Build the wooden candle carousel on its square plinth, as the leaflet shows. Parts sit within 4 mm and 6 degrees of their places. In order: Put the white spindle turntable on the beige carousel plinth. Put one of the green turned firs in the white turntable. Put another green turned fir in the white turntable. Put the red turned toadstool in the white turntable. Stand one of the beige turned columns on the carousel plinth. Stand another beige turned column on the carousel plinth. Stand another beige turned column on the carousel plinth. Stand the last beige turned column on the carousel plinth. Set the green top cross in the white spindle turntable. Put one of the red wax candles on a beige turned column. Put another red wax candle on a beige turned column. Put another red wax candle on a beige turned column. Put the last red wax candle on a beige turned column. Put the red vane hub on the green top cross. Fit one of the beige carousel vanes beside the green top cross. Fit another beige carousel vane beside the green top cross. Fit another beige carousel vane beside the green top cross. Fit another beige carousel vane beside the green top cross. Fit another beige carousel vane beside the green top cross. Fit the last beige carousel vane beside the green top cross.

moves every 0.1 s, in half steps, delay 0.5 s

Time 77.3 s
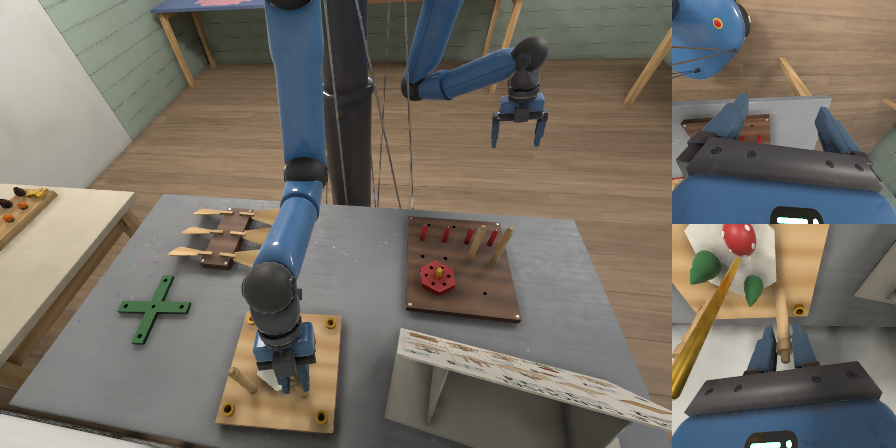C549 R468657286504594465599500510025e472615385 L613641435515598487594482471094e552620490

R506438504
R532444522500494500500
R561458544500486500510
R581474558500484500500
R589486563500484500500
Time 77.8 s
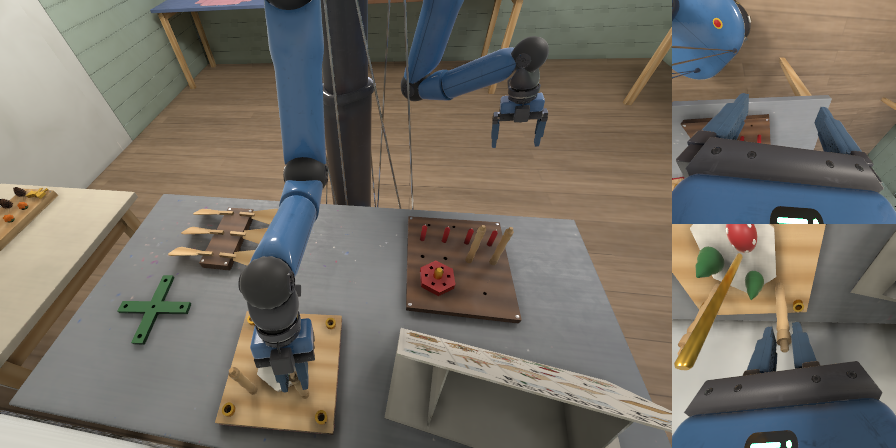C549 R468652286504594465599500510025e472615384 L613641435515598487594482471094e552620490

R592494566502486499500
R591496567502488499500
R590496565502490499500
R591498567502490499500
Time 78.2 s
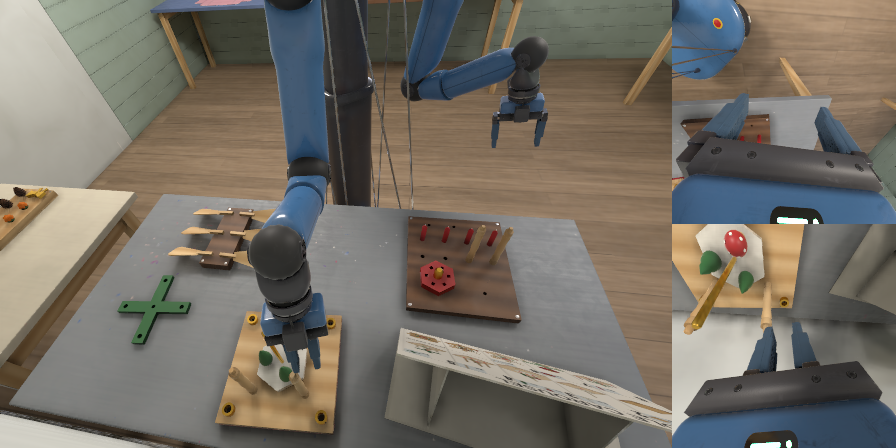C549 R477641292506594465599500517025e474616386 L613641435515598487594482471094e552620490

R592500566500488500500
R591500567500488500500
R591500567502490499500
R590502565502490499500
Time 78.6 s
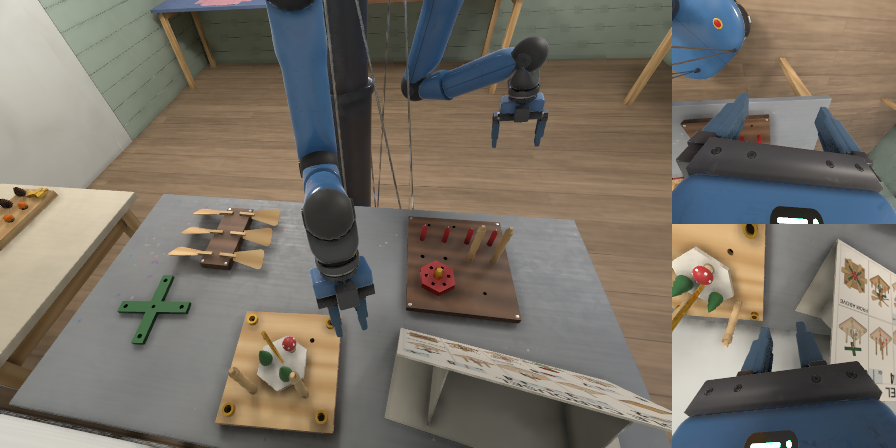C549 R496639307509594466597500526035e479619396 L613641435515598487594482471094e552620490

R592502564501490497500
R592502564501490497500
R592504566500490500500
R591504567500490500500
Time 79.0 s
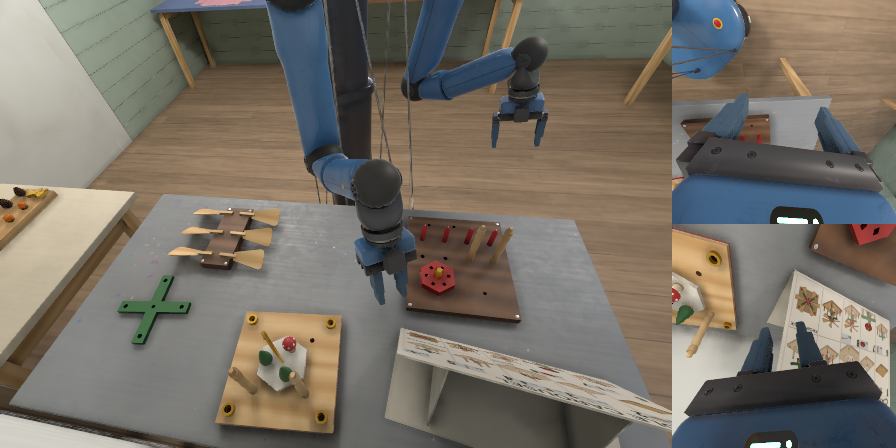C549 R519639324511594467594501535035e482621407 L613641435515598487594482471094e552620490

R590506565502488499500
R592506564501488497500
R592508564501488497500
R587510564502486499500
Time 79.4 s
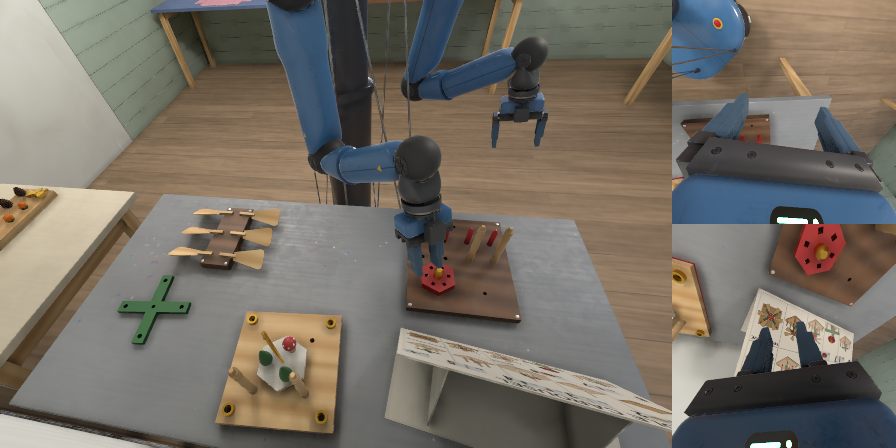C549 R536639336514594468591500541035e483621410 L613641435515598487594482471094e552620490

R579512558502486499500
R567514548500486500500
R548516533500488500500
R529514521501492497500
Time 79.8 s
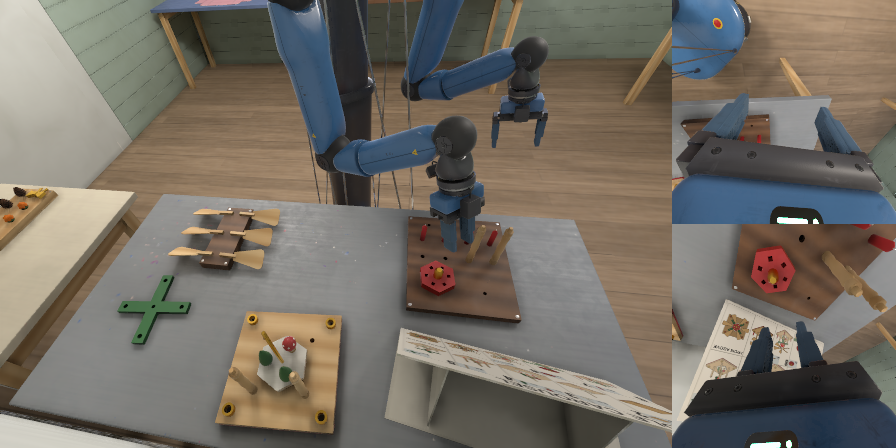C549 R555640351516594469588500548035e487621411 L613641435515598487594482471094e552620490

R512510510
hold
hold
hold
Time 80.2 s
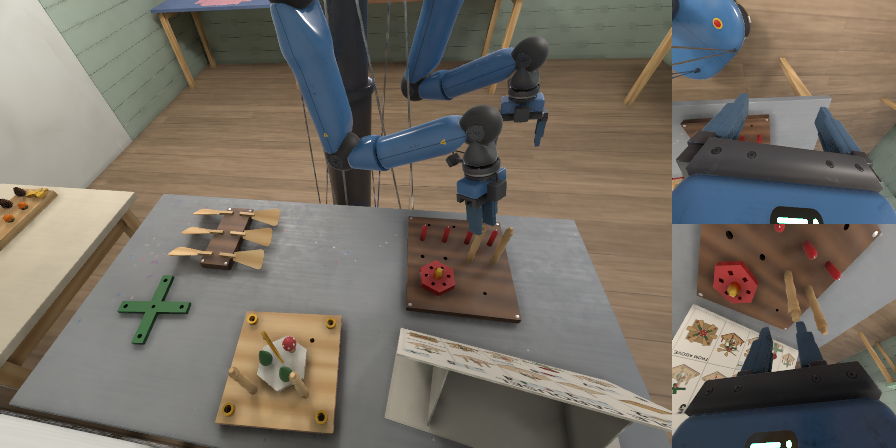C549 R571643363519594471582501557035e494620411 L613641435515598487594482471094e552620490

R500512500
R500528500
R499540498
R499544498
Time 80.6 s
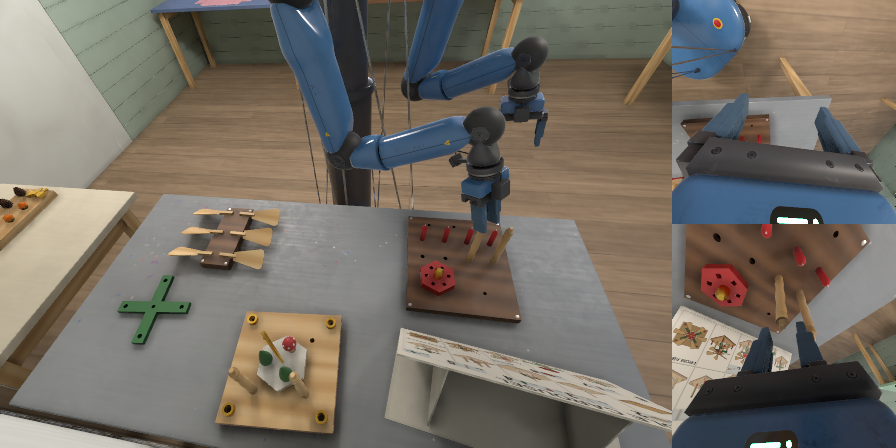C549 R574645365520594472581500558035e494620412 L613641435515598487594482471094e552620490

R500540500
R500530500
R500516500
R498506501
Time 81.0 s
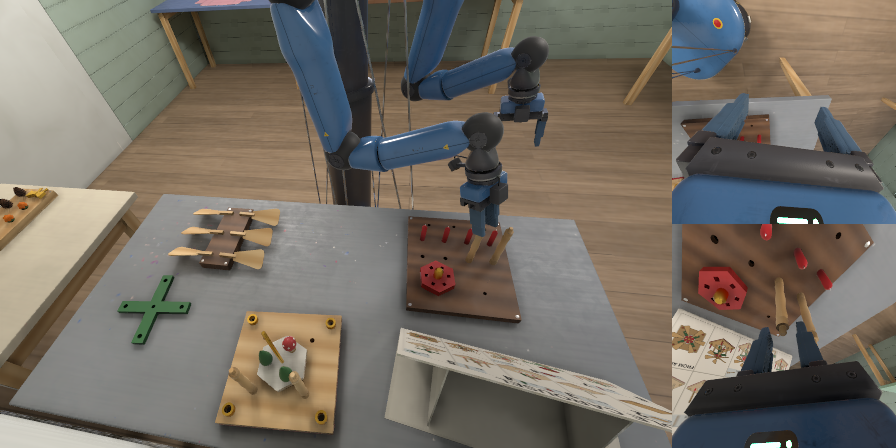C549 R574650365520594472581500558035e493620412 L613641435515598487594482471094e552620490

hold
R500498500498500501465
hold
R500500500500500500500
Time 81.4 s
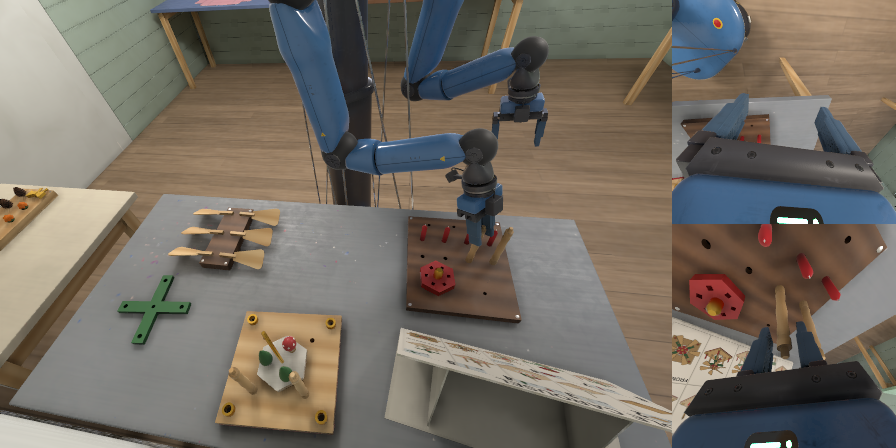C549 R574657365520594472581500558035e491621413 L613641435515598487594482471094e552620490

hold
hold
hold
hold
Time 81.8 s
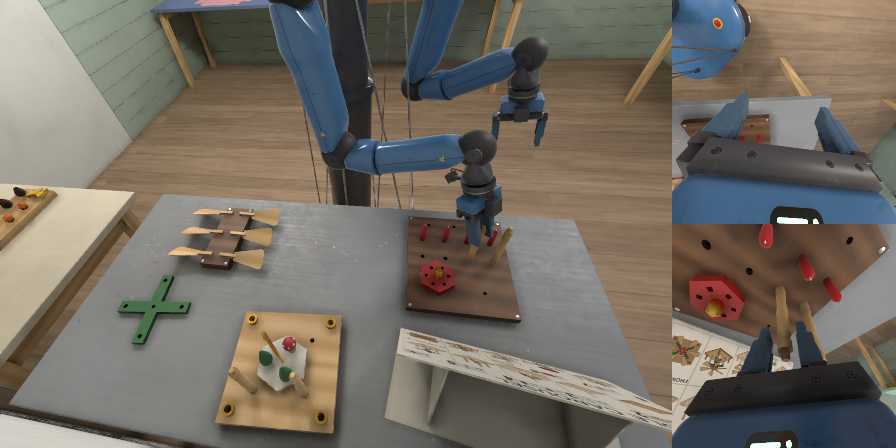C549 R574657365520594471581500558035e491621413 L613641435515598487594482471094e552620490

hold
R500488500
R500474500
R500460500
R498452501
R490440497
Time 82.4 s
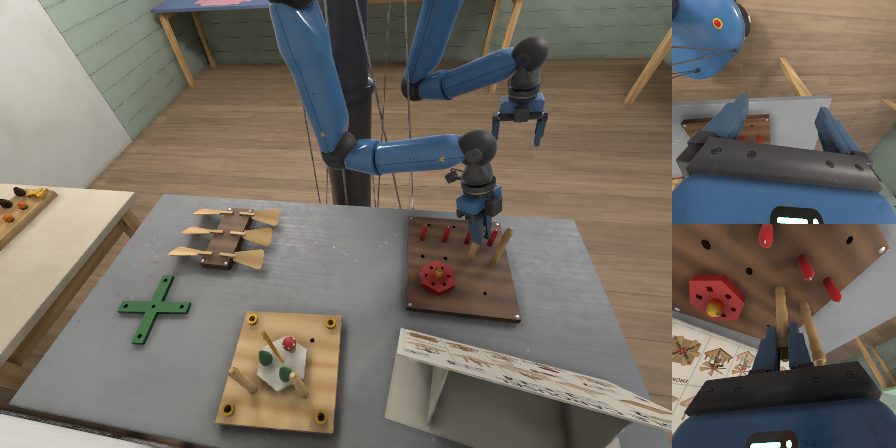C549 R574657365520594472581500558017e491621413 L613641435515598487594482471094e552620490

R476434492
R444452480
R414478468
R399492463
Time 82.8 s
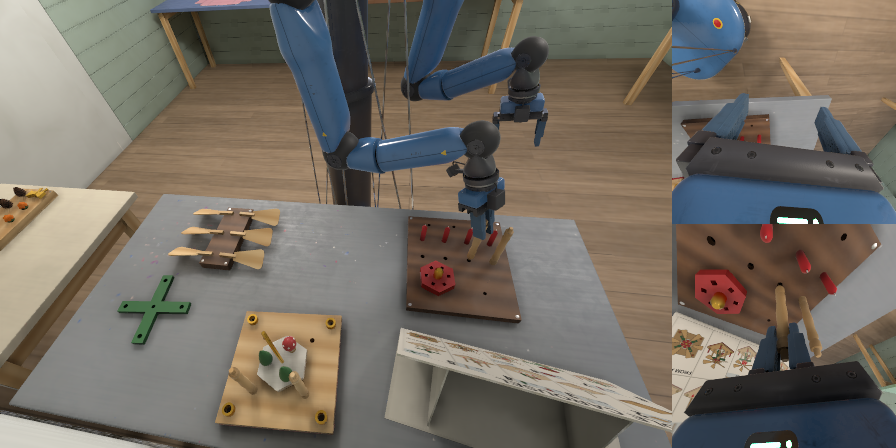C549 R574651365520594472581500558017e492620413 L613641435515598487594482471094e552620490

R395498464
R396500466
R397502463
R397502463
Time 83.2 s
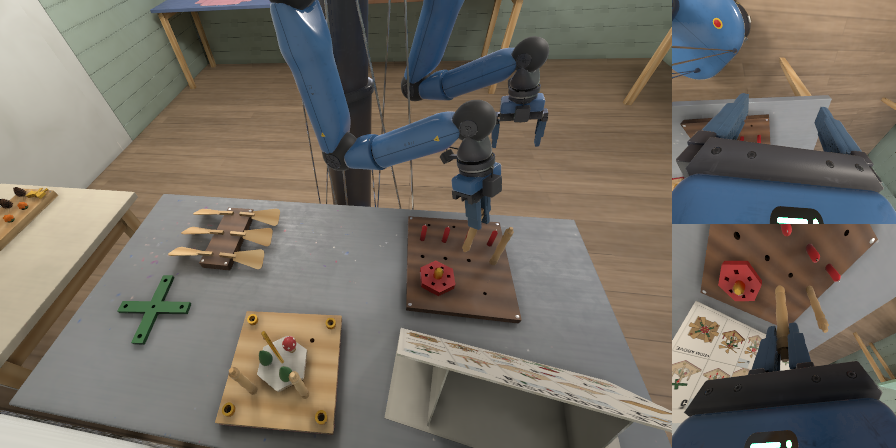C549 R565640362520594472581500559017e492620412 L613642435514598487594482471094e552620490

R397504463
R397504463
R397504463
R397506463
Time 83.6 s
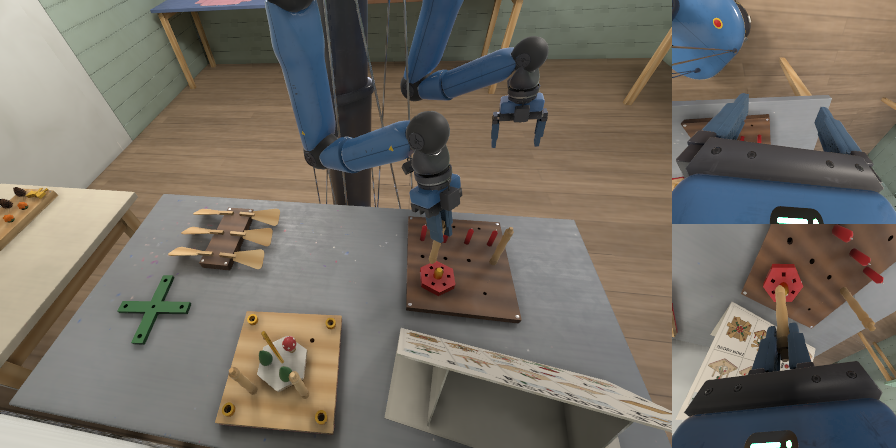C549 R542639353521594472581500559017e480622416 L613641435515598487594482471094e552620490

R399506463
R399508463
R397508463
R396508461
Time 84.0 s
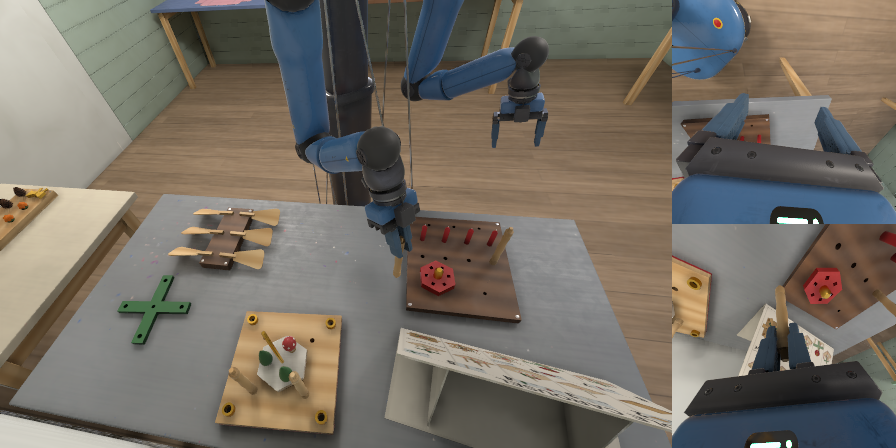C549 R520639345521594472581499559017e474622423 L613641435515598487594482471094e552620490

R396508461
R396510461
R397512463
R397512463
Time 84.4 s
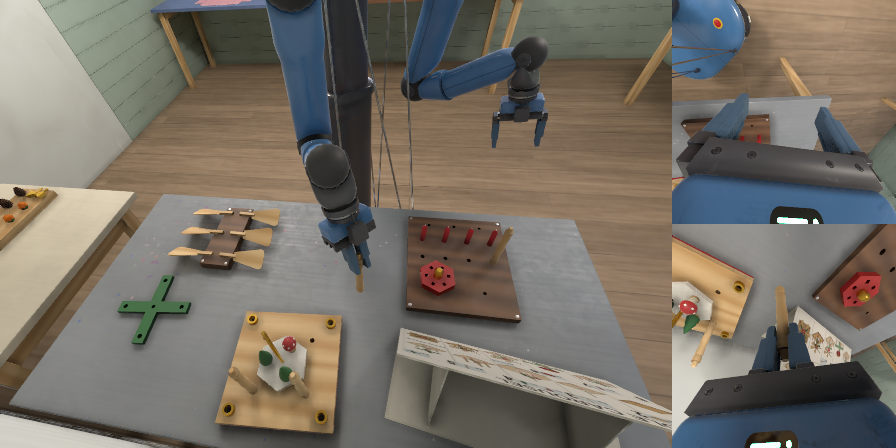C549 R497641337521594472581500559017e475622424 L613641435515598487594482471094e552620490

R397514463
R401516464
R408516465
R424518473
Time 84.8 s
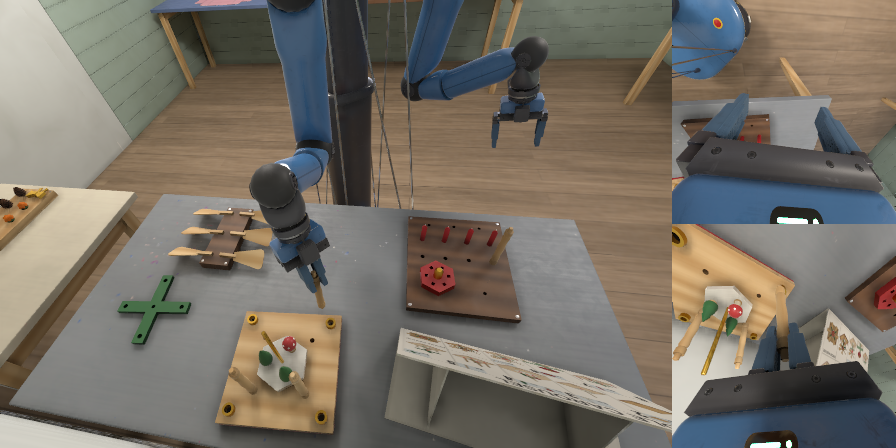C549 R475643328521594472581500559017e475622417 L613641435515598487594482471094e552620490

R444520480
R470524488
R490524497
R500514500
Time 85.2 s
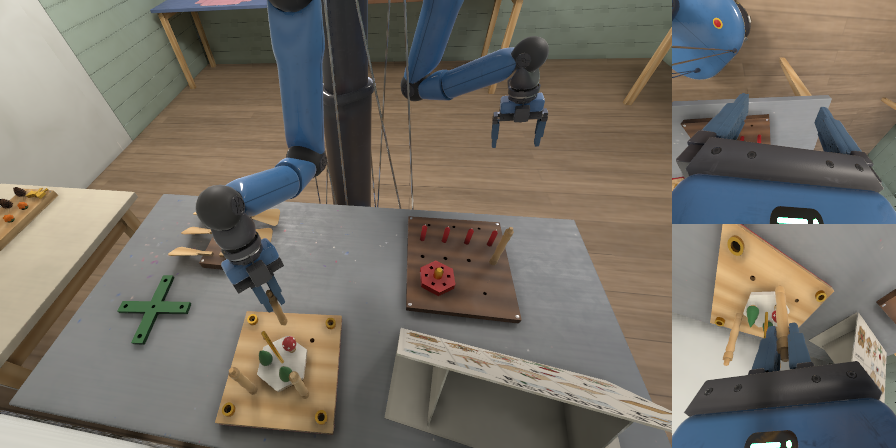C549 R453646320521594472581500559017e470621407 L613641435515598487594482471094e552620490

hold
hold
hold
R499502498
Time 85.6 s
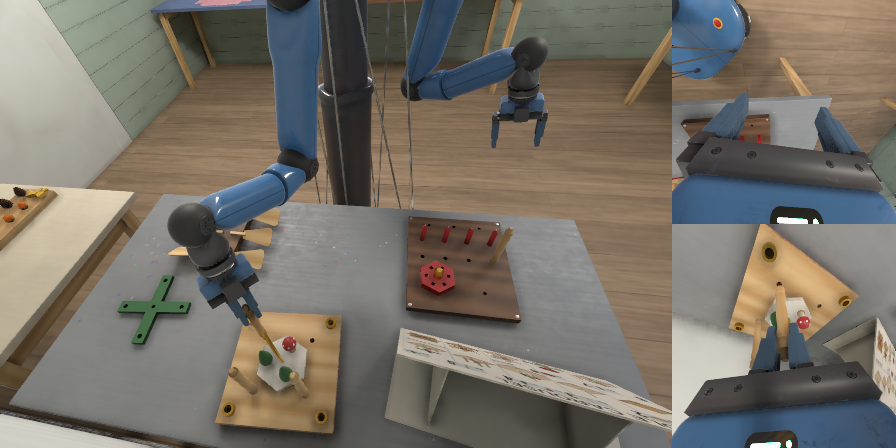C549 R443652317520594472581500558017e466620401 L613641435515598487594482471094e552620490

R499504498
R502510499
R502514499
R500516500
R500516500
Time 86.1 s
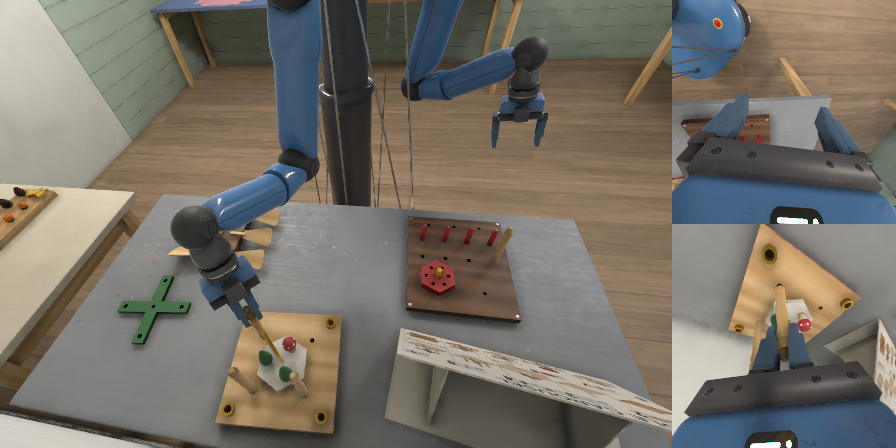C549 R443652317520594472581500558017e466620401 L613641435515598487594482471094e552620490

R500510500
hold
R500502500
hold
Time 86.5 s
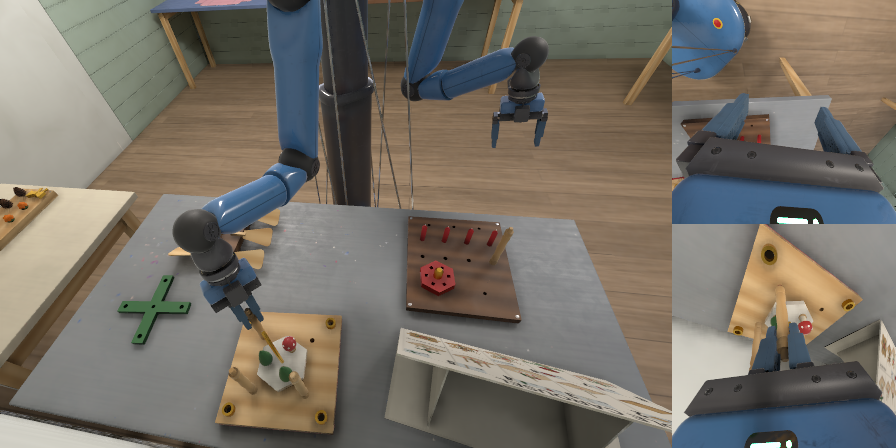C549 R444654316520594472581500558017e466620402 L613641435515598487594482471094e552620490

R500502500500500500510
R500502500500500500508
hold
hold
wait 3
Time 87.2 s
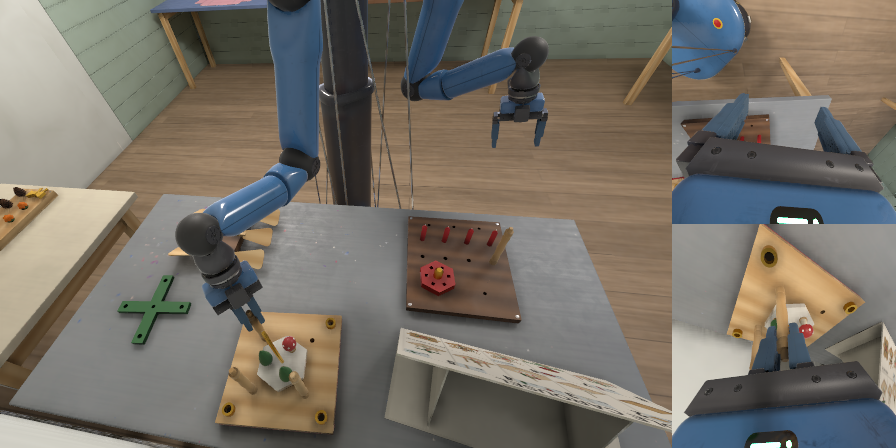C549 R444656316520594472581500558017e466620402 L613641435515598487594482471094e552620490

hold
R500486500
R500468500
R500450500
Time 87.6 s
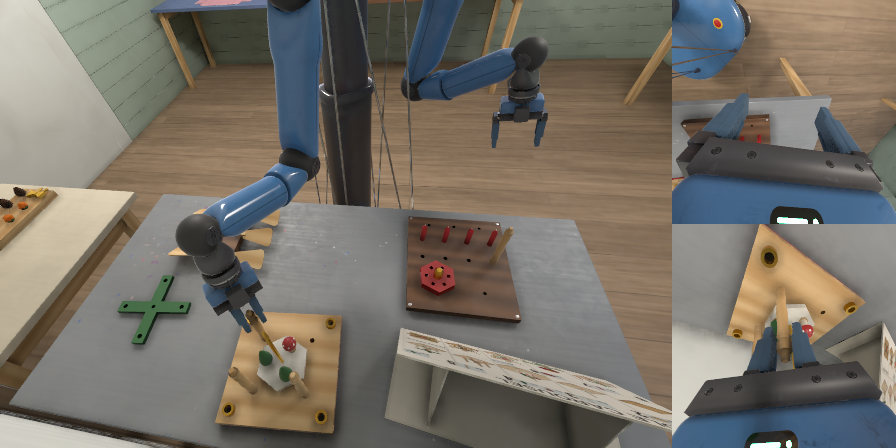C549 R443657316520594472581500558025e466620402 L613641435515598487594482471094e552620490

R505440502
R534446511500498500500
R567458520500494500510
R591474526502492499500
R603486530502492499500
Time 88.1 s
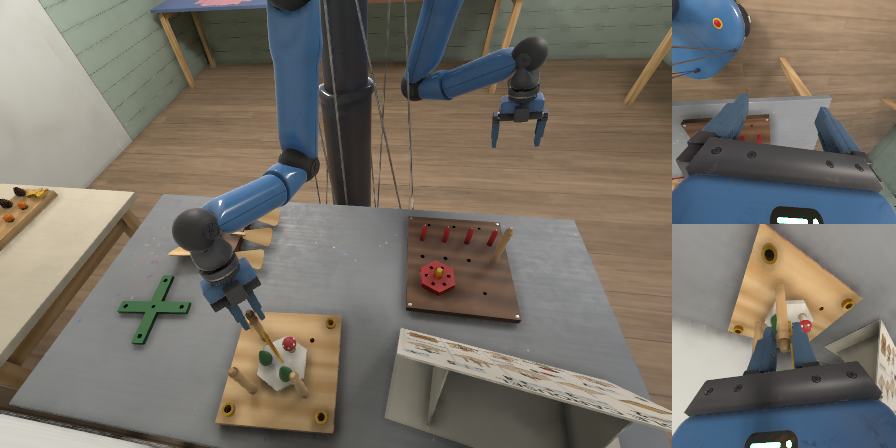C549 R444652316520594472581500558025e466620402 L613641435515598487594482471094e552620490

R605492532500494500500
R605494532500494500500
R603496532501494497500
R603498532501494497500
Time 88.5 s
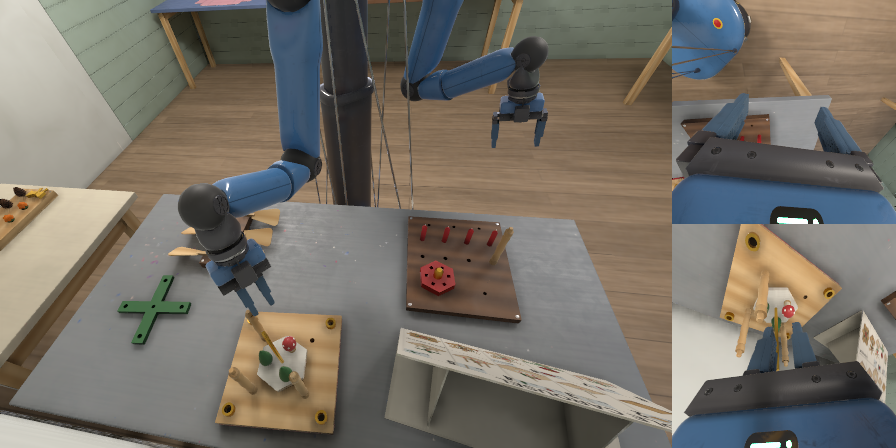C549 R456641320521594473579500561028e469621404 L613641435515598487594482471094e552620490

R605498532
R607498531499496498500
R605498532499494498500
R605500532
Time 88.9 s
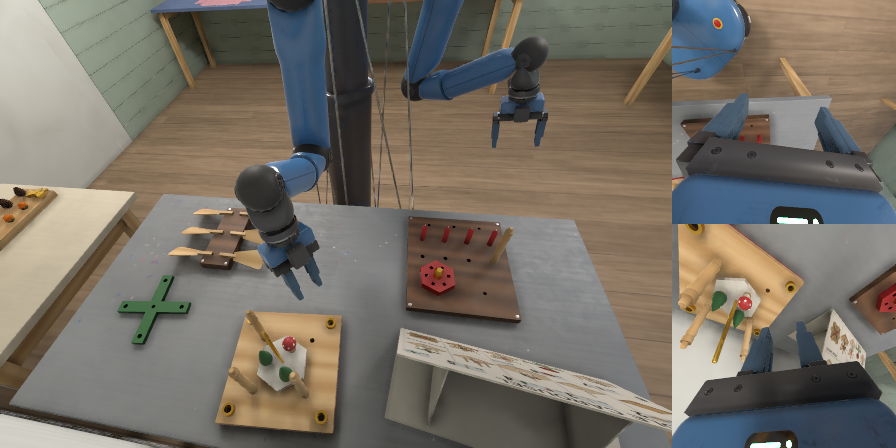C549 R476639327521594474577501564035e474622411 L613641435515598487594482471094e552620490

R607500531499496498500
R605502532501494497500
R605502532
R605502530500496500500
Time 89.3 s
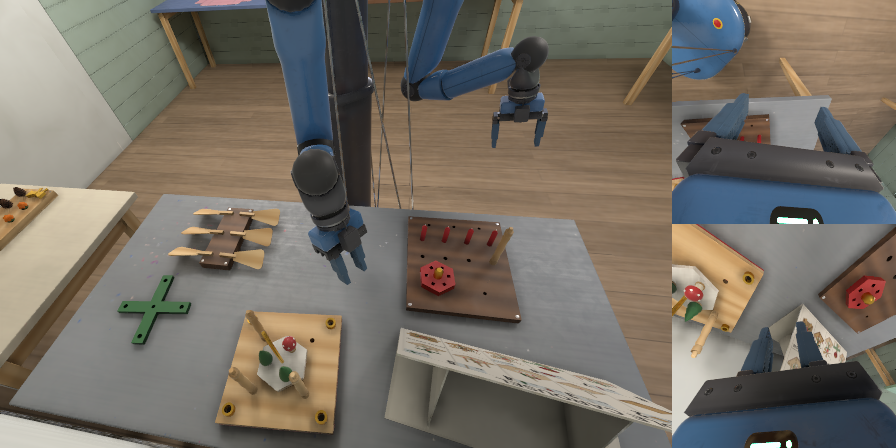C549 R499639334522594474575501567035e476622418 L613641435515598487594482471094e552620490

R605502532500494500500
R607502531
R607502531501496497500
R607504531501494497500
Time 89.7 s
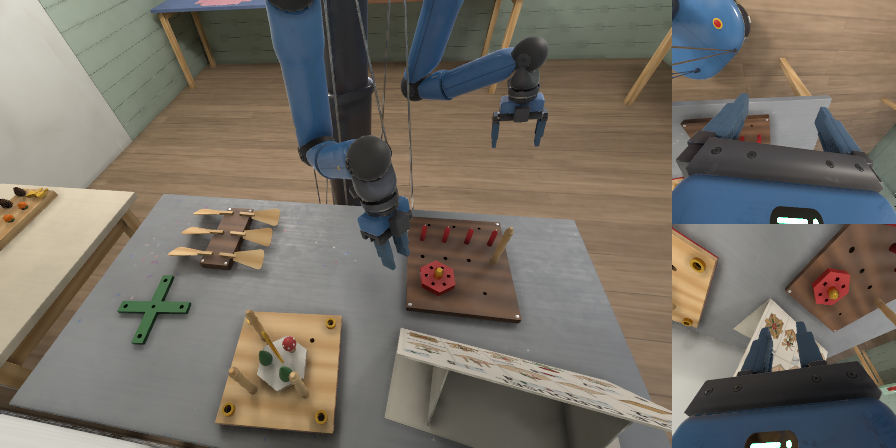C549 R522639341523594475572500569035e476622419 L613641435515598487594482471094e552620490

R605506532499494498500
R605506530500494500500
R605508532502494499500
R603510530501494497500
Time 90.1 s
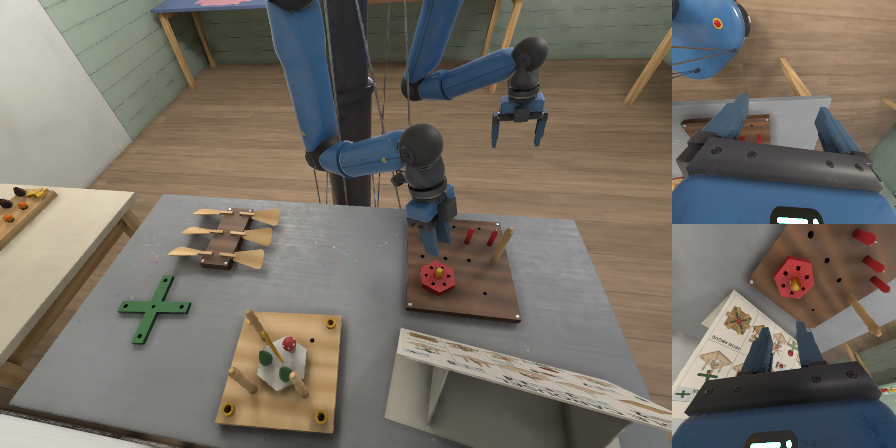C549 R545639349524594476571501571035e481622414 L613641435515598487594482471094e552620490

R591510526499494498500
R576512521500494500500
R555514516
R534514511501496497500
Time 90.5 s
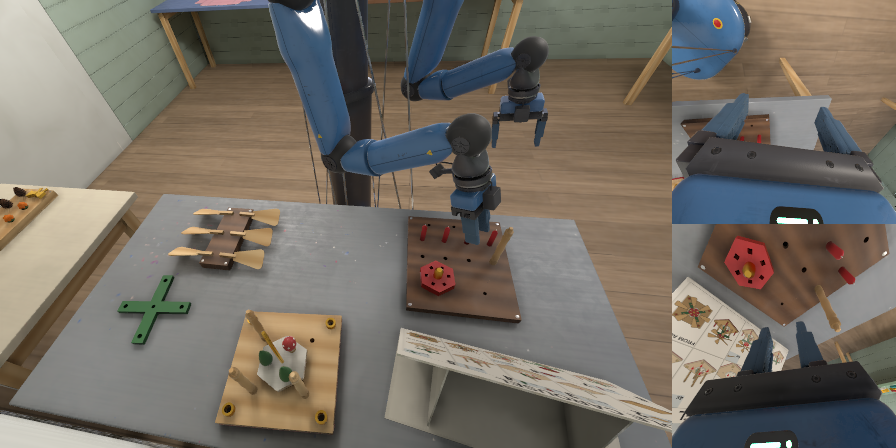C549 R570641357525594477567500574035e495620408 L613641435515598487594482471094e552620490

R515508505
hold
hold
hold
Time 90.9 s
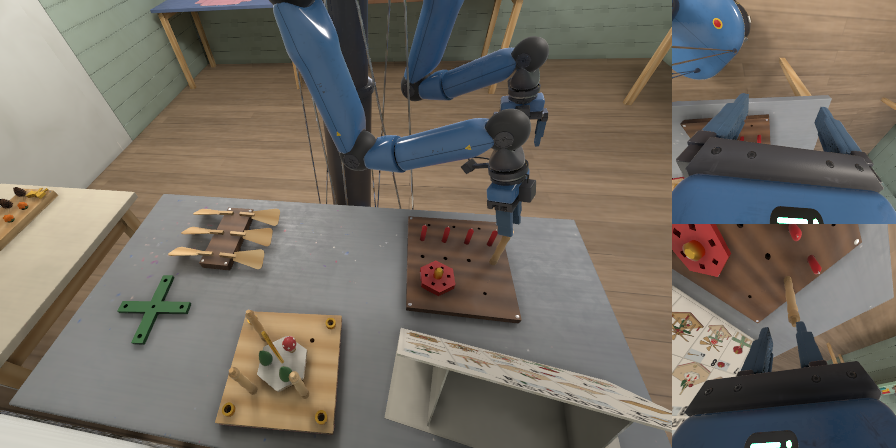C549 R587644362525594478564501576035e504617407 L613642435515598487594482471094e552620490

R500514500
R500528500498500501500
R498540501
R499544503
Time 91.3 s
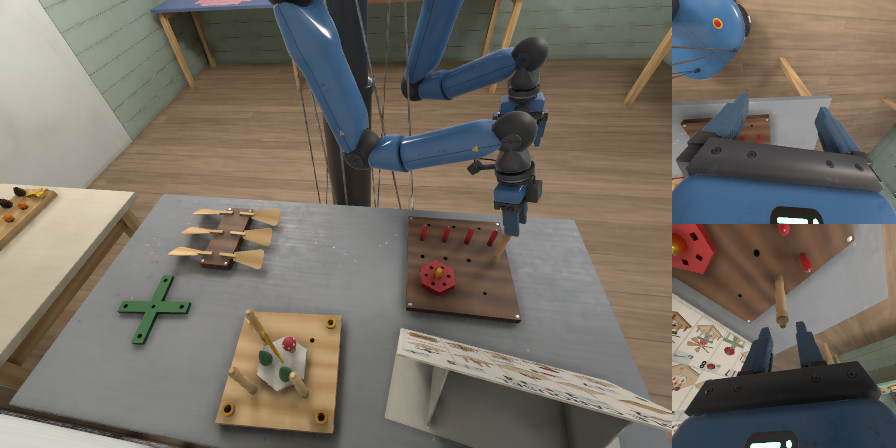C549 R589645363527594479563500577035e505616407 L613641435515598487594482471094e552620490

R499542503
R500532500
R500516500
R500504500
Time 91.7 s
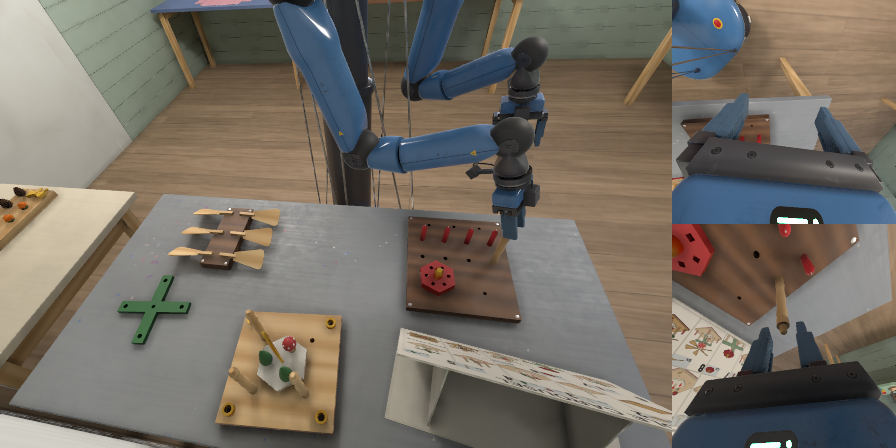C549 R589649363526594478563500577035e504617407 L613641435515598487594482471094e552620490

hold
R500500500500500500465
hold
hold
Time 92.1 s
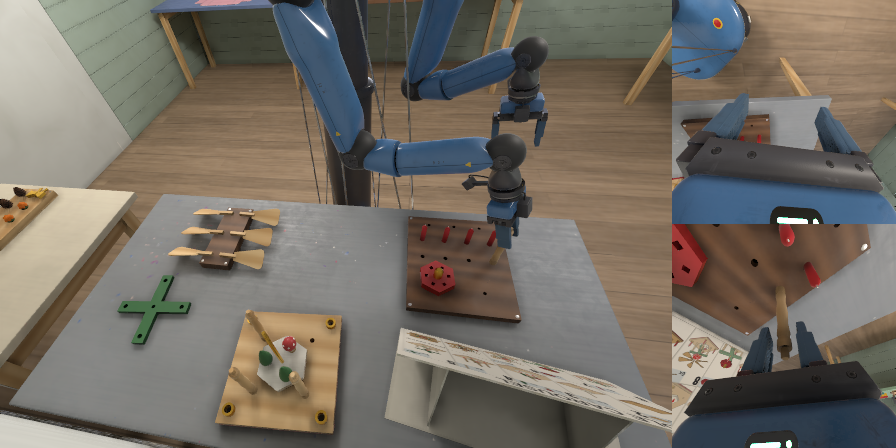C549 R589657363526594478563500577035e502617408 L613641435515598487594482471094e552620490

hold
hold
hold
hold
hold
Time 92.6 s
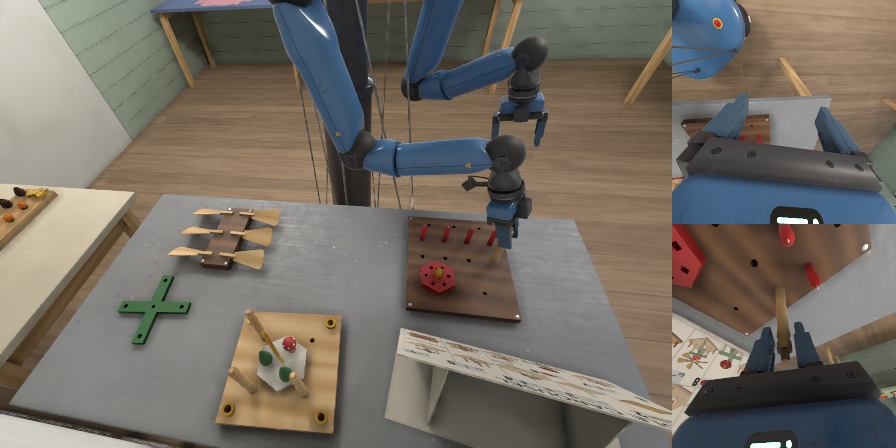C549 R589657363526594478563500577022e502618408 L613641435515598487594482471094e552620490

R500486500
R498474501
R500462500
R499452498
R490438497500504500500
R476434492500508500500
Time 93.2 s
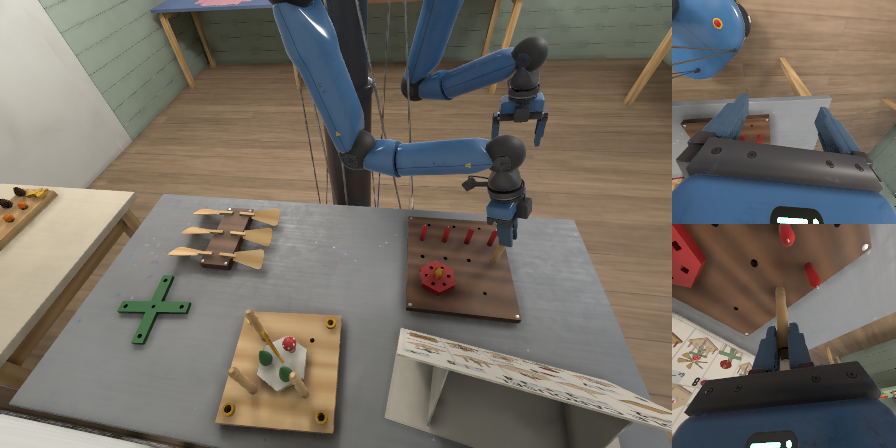C549 R589656363526594478563500577017e502617408 L613641435515598487594482471094e552620490

R445454478500516500500
R412478464501522502500
R398492459501524502500
R396498459500522500500
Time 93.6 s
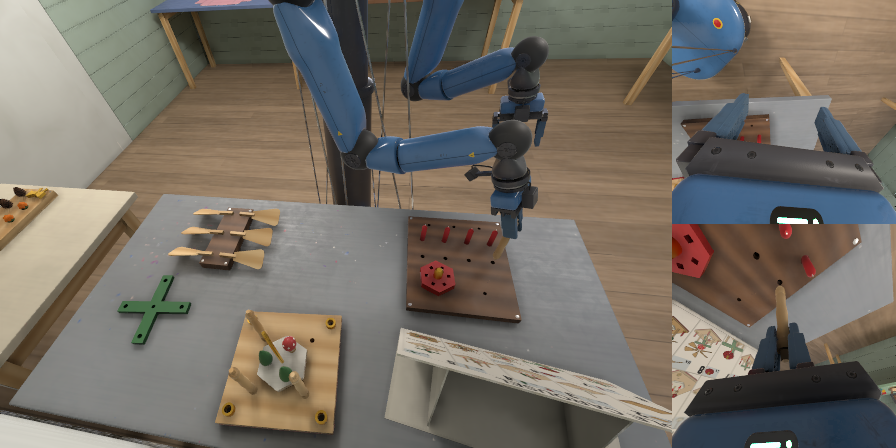C549 R588646363526594478564500577017e504617407 L613641435515598487594482471094e552620490

R396502459500520500500
R398502459501518502500
R398502459499516503500
R398504459498516501500
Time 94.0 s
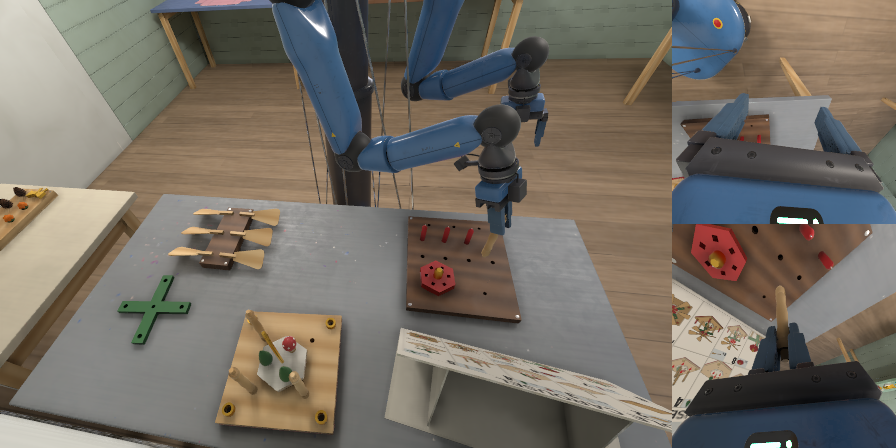C549 R575639357523594475573500568017e500618407 L613642435514598487594482471094e552620490

R398506459500516500500
R398506459501514502500
R398508459499514503500
R396508459498516501500
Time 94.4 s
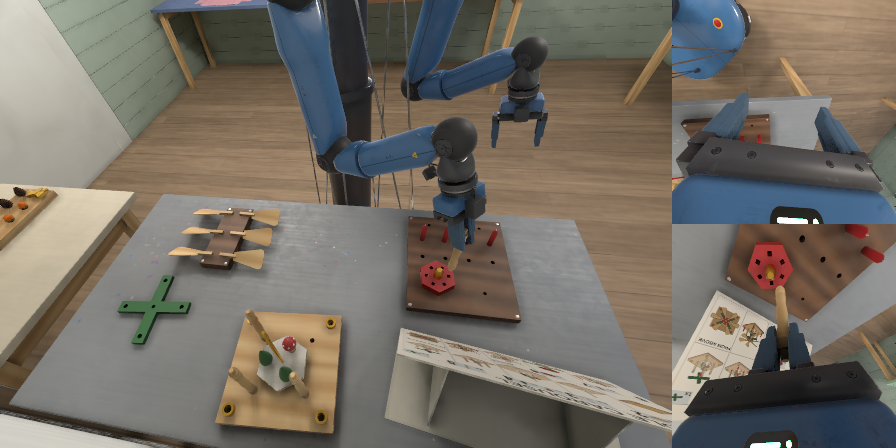C549 R549639346519594472583500556017e486621411 L613641435515598487594482471094e552620490

R398508459498516501500
R398510459499516503500
R398510459501516502500
R398512459501516502500
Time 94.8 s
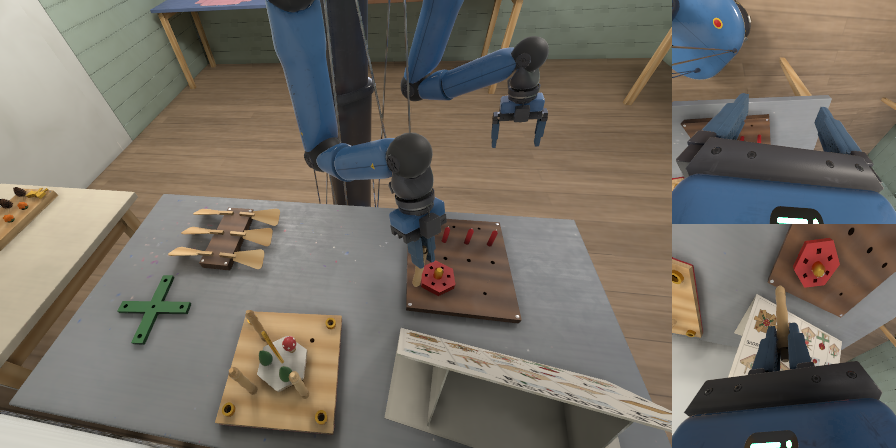C549 R527640337516594470589500546017e479622414 L613641435515598487594482471094e552620490

R398514459498518501500
R398514459498520501500
R401516462501520502500
R408518464501522502500
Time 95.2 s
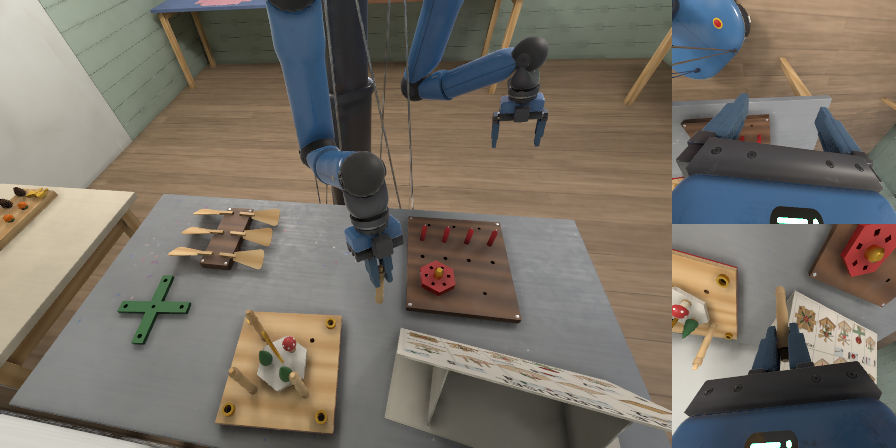C549 R508642329513594468593500537017e477622416 L613641435515598487594482471094e552620490

R425520470499520503500
R445522478499516503500
R470524488498510501500
R490524497500504500500
